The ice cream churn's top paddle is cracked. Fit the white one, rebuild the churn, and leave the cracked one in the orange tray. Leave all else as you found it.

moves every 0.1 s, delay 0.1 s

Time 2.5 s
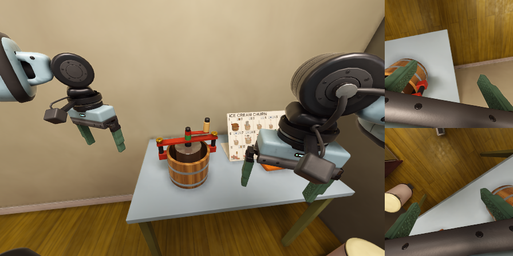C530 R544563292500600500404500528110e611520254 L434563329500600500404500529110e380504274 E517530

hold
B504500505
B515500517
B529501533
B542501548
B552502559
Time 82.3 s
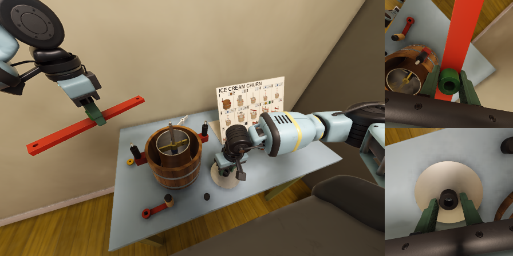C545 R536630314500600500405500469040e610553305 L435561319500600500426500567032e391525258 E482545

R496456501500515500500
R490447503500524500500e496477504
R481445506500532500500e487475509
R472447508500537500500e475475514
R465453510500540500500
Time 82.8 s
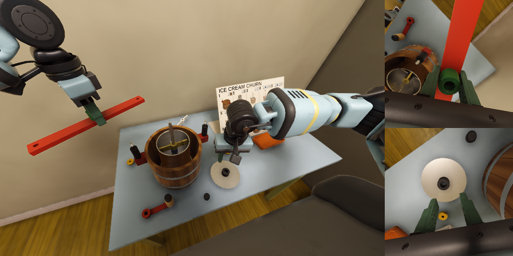C545 R532606315500600500400500505040e609543307 L435562319500600500426500567032e390525258 E482545

R459458512500542500500
R454464514500541500500
R450471515500540500500
R449480515500536500500e449484511
R451488514501529500500
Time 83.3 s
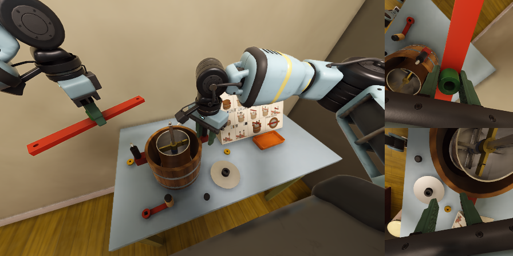C545 R508584322500600500431501573040e586532316 L435561319500600500426500567032e391525258 E482545

R462497511501521500500
R477507507501512501500
R491511503500505501500
R498506501500502501500
hold
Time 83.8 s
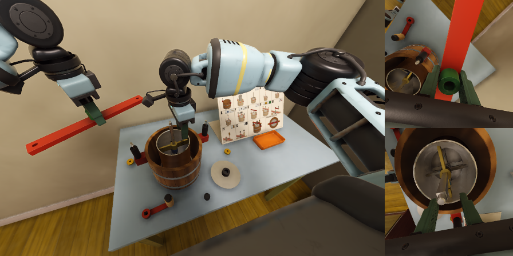C545 R491583327500600499460501592040e568530318 L436561319500600500426500567032e391525258 E482545

R500500500
hold
R500504500500499500481
R501512500
R501522499
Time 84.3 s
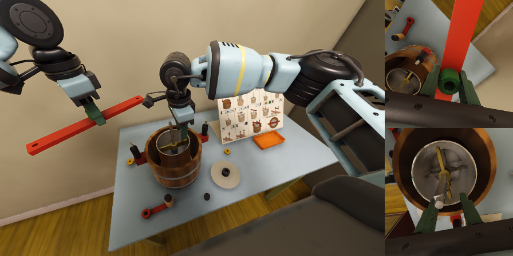C545 R491585327500600500460500592032e569530318 L436561319500600500426500567032e391525258 E482545

R501529500
R500527500
R500519500
R500510499
R500504500
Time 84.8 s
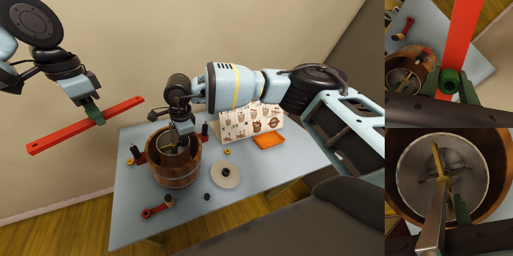C545 R491597327500600500460500592021e569537319 L436561319500600500426500567032e391525258 E482545

R500501500
hold
hold
R500500500500500500495
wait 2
R500499500500500500495
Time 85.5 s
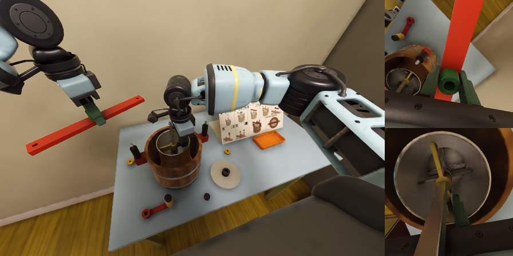C545 R491598327500600500460500592016e569537319 L436561319500600500426500567032e391525258 E482545

hold
R500500500500500500497
hold
R500500500500500500497
hold
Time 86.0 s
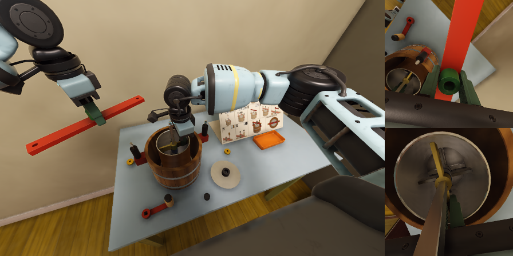C545 R491598327500600500460500592006e568537319 L436561319500600500426500567032e391525258 E482545

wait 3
R501498500500500500505
R501494500
R500485500
R500476500
R500470500e500482498
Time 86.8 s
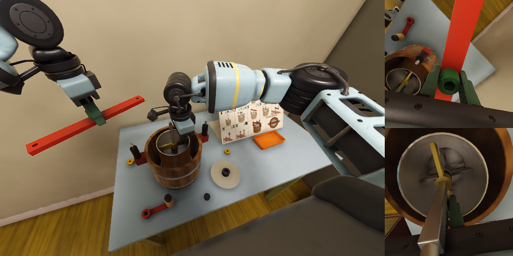C545 R491595327500600499460500592005e569536318 L436561319500600500426500567032e391525258 E482545

R500469499
R500469499
R500469500
R499468500
R500469500
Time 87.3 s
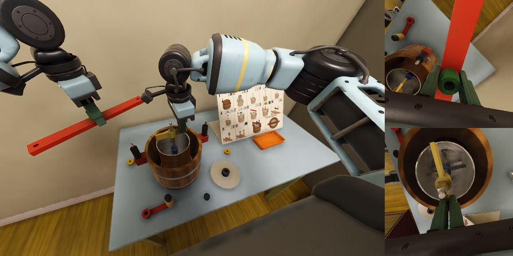C545 R491578327500600500460500591005e568528317 L435562319500600500426500567032e391525258 E482545

R501469500
R501468500
R507472502
R519481505
R533492510e528497497
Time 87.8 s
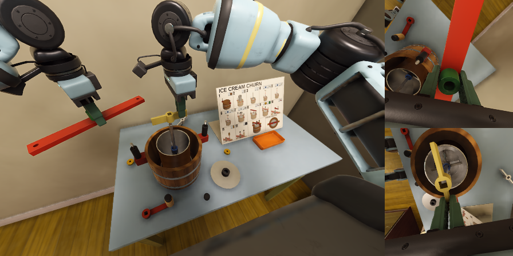C545 R492562327500600500460500591005e568520316 L436561319500600500426500567032e391525258 E482545

R546503514500501500500e542502495
R554512515
R555517515
R554520516
R554523516
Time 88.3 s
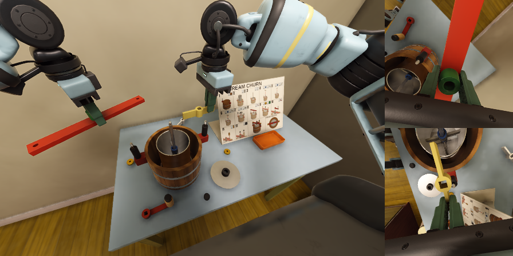C545 R517564334499600500460500592005e590523313 L435561319500600500426500567032e390525258 E482545

R553524515500501499500
R553525515e538514482
R552525515500501500500e536512480
R552526515
R551527514
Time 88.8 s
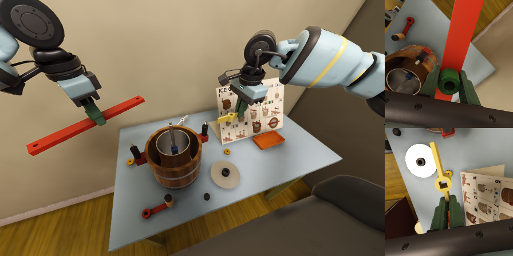C545 R546577344500600500461500592005e612532304 L435561319500600500426500567032e391525258 E482545

R551528514
R551528515500501499500
R551529515
R550529514500501500500
R550530514
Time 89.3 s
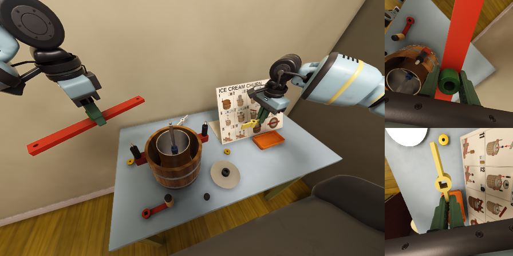C545 R574593352500600500462501593005e625540294 L435561319500600500426500567032e391525258 E482545

R549531514e509506490
R548533514e506505493
R545534513
R541536512
R531532509
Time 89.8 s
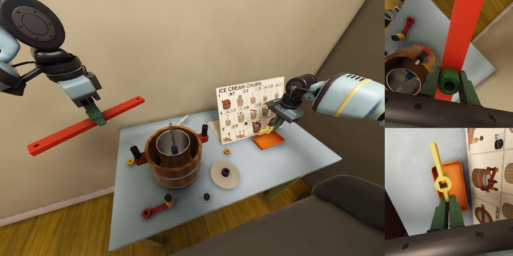C545 R601611360500600499463500593005e630544289 L435562319500600500426500567032e391525258 E482545

R517525505
R506514502
R501505501500501500500
hold
hold
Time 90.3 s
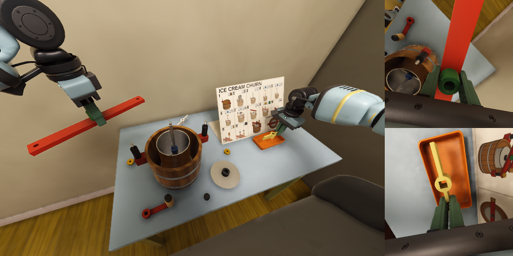C545 R610622363500600500464500593005e629548290 L435562319500600500426500567032e391525258 E482545

R500500499
R501502501
R503506504
R504513506
R503519505
R501519503
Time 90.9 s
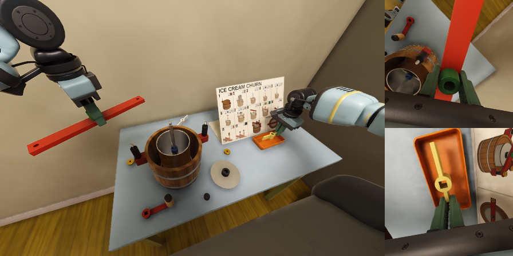C545 R611625364500600499464500593005e627549291 L435562319500600500426500567032e391525258 E482545

R501515500
R501511499
R500508500
R499505500
R500502500
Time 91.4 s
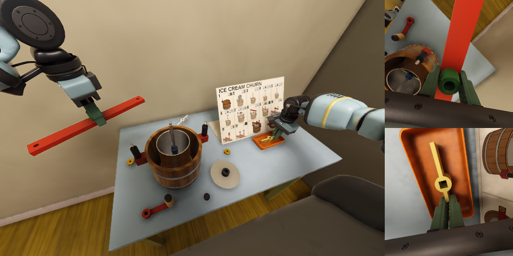C545 R611633365500600500464500593005e625552293 L435562319500600500426500567032e391525258 E482545

hold
hold
R500502500500500500515
hold
hold
hold
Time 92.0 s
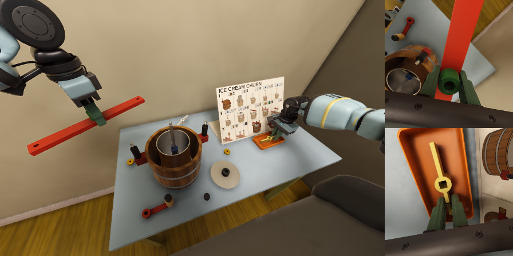C545 R611634365500600500464500593019e625552293 L435562319500600500426500567032e391525258 E482545

R500497499
R500493499
R499485500500502500500
R497473501500505500500
R488464503500514500500
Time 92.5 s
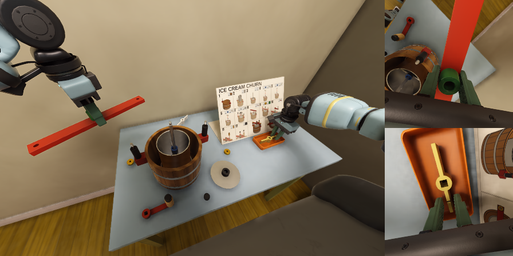C545 R611632365500600500464500593020e626551293 L435562319500600500426500567032e391525258 E482545

R476460505500525500500e497485505
R466459508500534500500e492484509
R460460510500540499500
R457463510500544499500
R456464511500547500500
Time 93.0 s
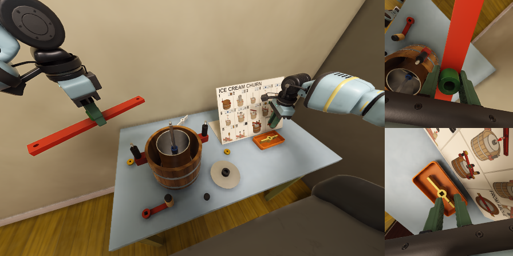C545 R597609368500600500514500599020e623544296 L435562319500600500426500567032e391525258 E482545

R457466510500549500500
R457467510501550500500
R457467510501550500500e474483517
R457468510500549500500
R457467510500549500500
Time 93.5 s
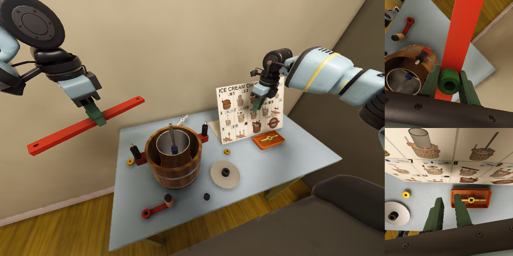C545 R573590374500600500587500549020e611537305 L435562319500600500426500567032e391525258 E482545

R456467511501549500500
R455466511501548500500
R455465510500546500500
R457466510500541500500
R461468509500534500500
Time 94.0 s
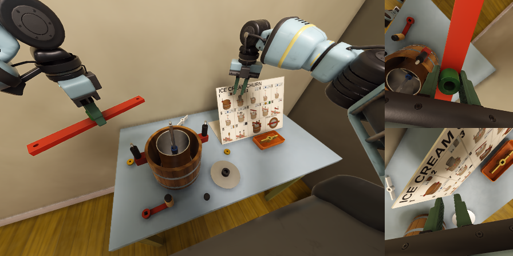C545 R549571379500600500592500461020e589528314 L435561319500600500426500567032e391525258 E482545

R469475507500525500500
R479482505500515500500
R489491503500507500500
R496497501501503500500
hold
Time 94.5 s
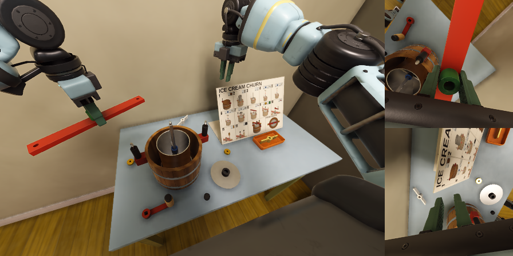C545 R534559382500600499569500428020e570522316 L436561319500600500426500567032e391525258 E482545

hold
hold
B501500505
B504500518
B507501535
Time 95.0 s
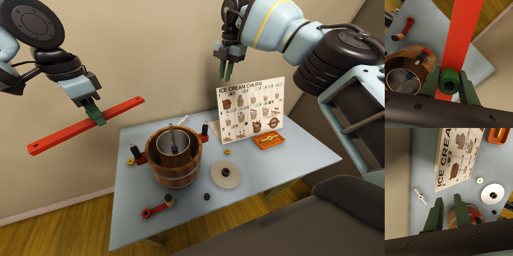C545 R534559383500600500569500427020e570522316 L435561319500600500426500567032e390525258 E482545

B511502550
R498500500 B513502559
B513501560
B512501554
B509501542
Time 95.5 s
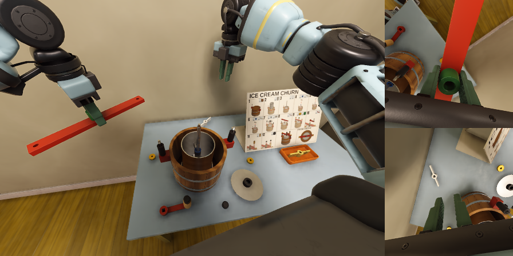C545 R534559382500600500569500427020e570522316 L435562319500600500426500567032e391525258 E483545

R501499500500500500500 B505501525
R501499499
hold
hold
hold
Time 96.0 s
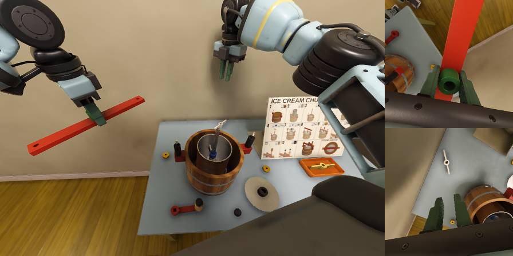C545 R534559382500600500569500427020e571522316 L436562319500600500426500567032e391525258 E483545

hold
hold
hold
hold
R500507500
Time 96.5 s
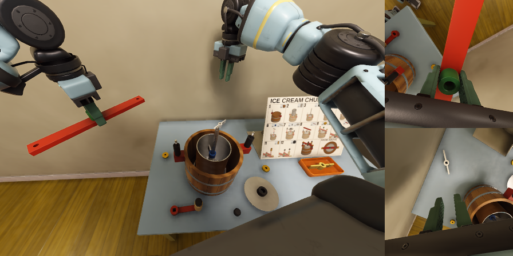C545 R534559382500600500569500427020e570522316 L436561319500600500426500567032e391525258 E482545

R500517500
R501531500
R502543500
R502551500
R502555501
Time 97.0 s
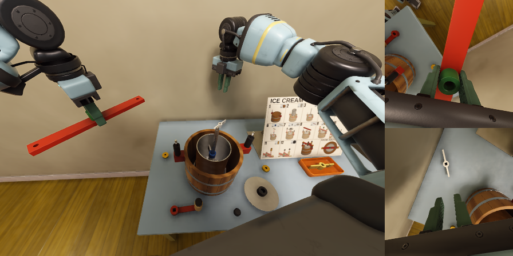C545 R534575382500600500569500427020e574528317 L435561319500600500426500567032e391525258 E482545

R501555500
R501555500
R500555500
R500555500
R500552500
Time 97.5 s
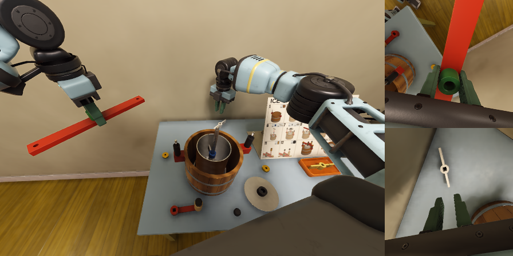C545 R534602383500600500569500427020e577543318 L435561319500600500426500567032e391525258 E482545

R501547500
R501535500
R500522499
R499509500
R500502500
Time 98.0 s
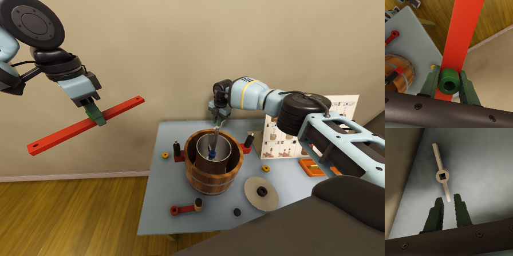C545 R534625382500600500569500427020e574554318 L435561319500600500426500567032e391525258 E482545

hold
hold
R500505502
R500510503
R500516502500501499500
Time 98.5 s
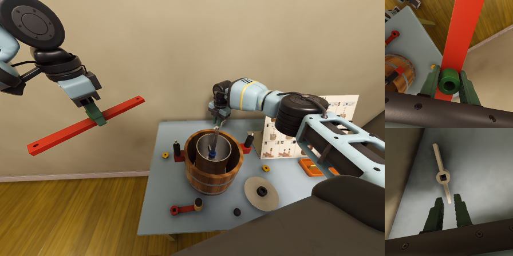C545 R534627383499600500569500427020e573555318 L435561319500600500426500567032e391525258 E482545

R500518501
R500515500
R500510500
R500505500
R500501500
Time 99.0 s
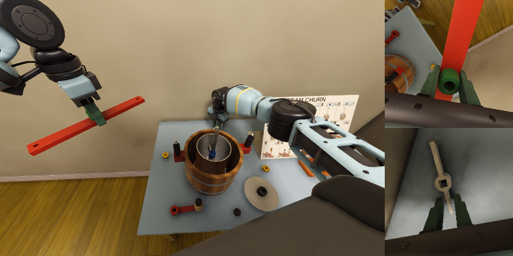C545 R534634384500600500568500427020e569559317 L435561319500600500426500567032e391525258 E482545

hold
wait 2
R500500500500500500494
hold
R500500500500500500495
hold
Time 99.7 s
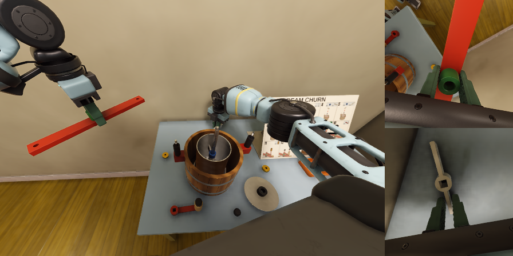C545 R534634384500600500568500427008e569560317 L435561319500600500426500567032e391525258 E482545

R500500500500500500497
hold
hold
hold
R500499499500500500497
R500495499
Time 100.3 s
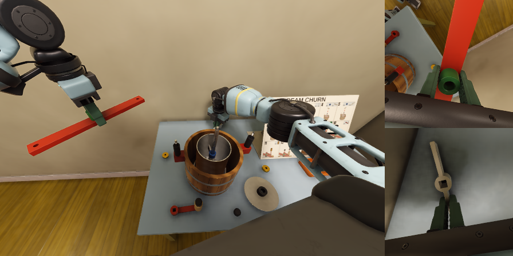C545 R534634384500600500568500427005e569560317 L435561319500600500426500567032e391525258 E482545

R500489500500498500500
R497477497500490500504
R494465493500481500500
R488456485500469500500
R480452477499459501500
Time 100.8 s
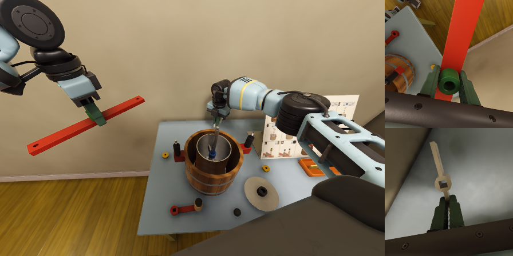C545 R533622381500600501582500442005e574554318 L435561319500600500426500567032e391525258 E482545

R476453473499453500500e512473500
R474457471499450500500e506474500
R474461470499449500500
R474464470499448500500
R474465471499449500500
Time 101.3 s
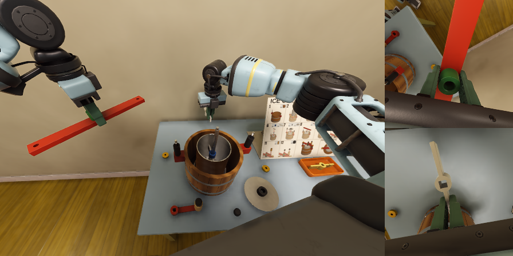C545 R519598366500600501595500530005e580541318 L435562319500600500426500567032e391525258 E482545

R473465470499449500500
R473466469499449500500
R473465469499449500500
R472463468499449500500
R470462467499450500500
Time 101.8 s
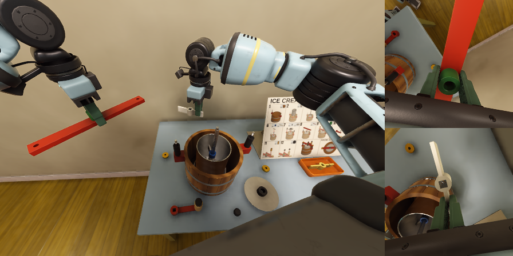C545 R505579349500600500528500596005e576532318 L435562319500600500426500567032e391525258 E482545

R472462469500457500500e480480498
R476466473500465500500e482481497
R483474480499476500500e486486497
R490484488499486500500
R495492495500494500500
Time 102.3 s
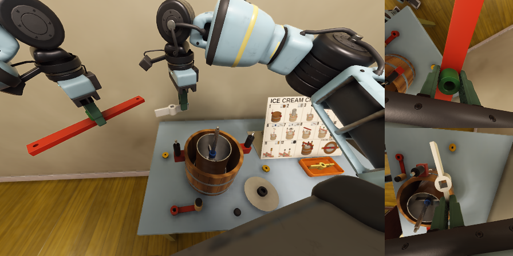C545 R493561335500600500463500593005e567523317 L436561319500600500426500567032e391525258 E482545

hold
R500500500
hold
B500500499
B498500490
B494499473
B490498456
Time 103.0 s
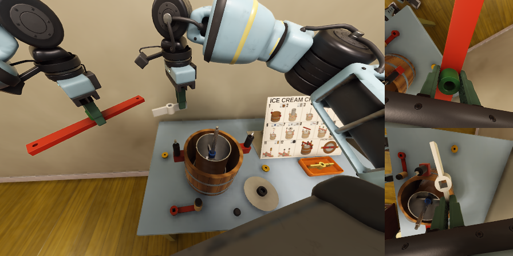C545 R492560334500600500460500592005e566521316 L436561319500600500426500567032e391525258 E483545

B487498444
B486499439
B487499441
B489499451
B492499465
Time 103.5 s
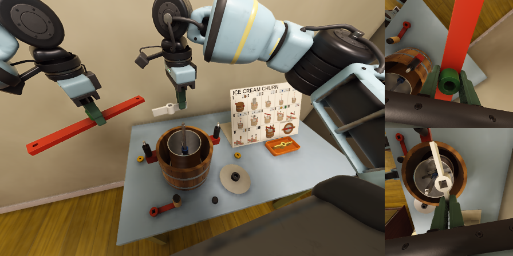C545 R492560334500600500460500592005e565522316 L436561319500600500426500567032e391525258 E482545

B497499483
hold
hold
hold
hold
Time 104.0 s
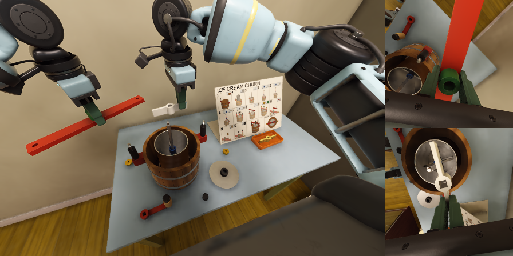C545 R492560334500600500460500592005e566522316 L436561319500600500426500567032e391525258 E482545

hold
hold
hold
R498501493
R497501486500499500500
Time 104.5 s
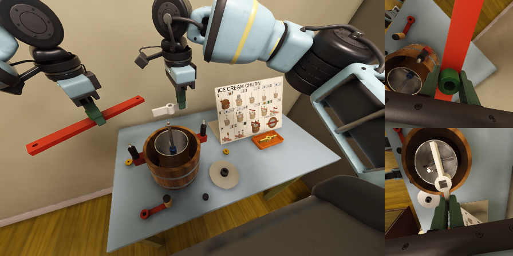C545 R492560334500600500460500592005e566522316 L436561319500600500426500567032e391525258 E482545

R496504483
R496506484500499500500
R498509490
R500511497
R501512500
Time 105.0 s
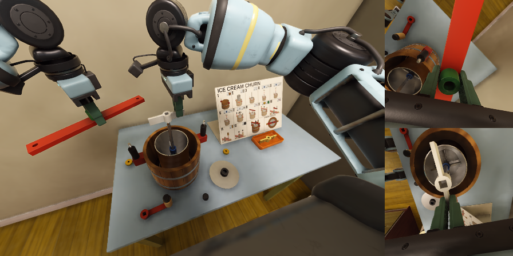C545 R490563327500600500459500591005e565523316 L436561319500600500426500567032e391525258 E482545

R500510500
R500509500
R500508500
R500505500
hold
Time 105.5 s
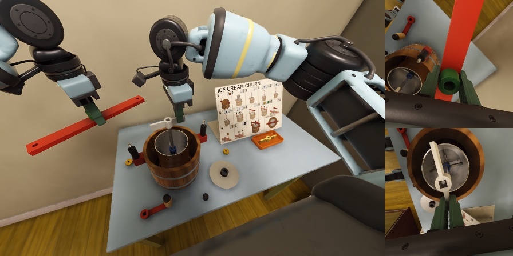C545 R490568327500600500459500591005e566525317 L436561319500600500426500567032e391525258 E482545

hold
hold
R500507500
R500515500
R501522500
R501527500
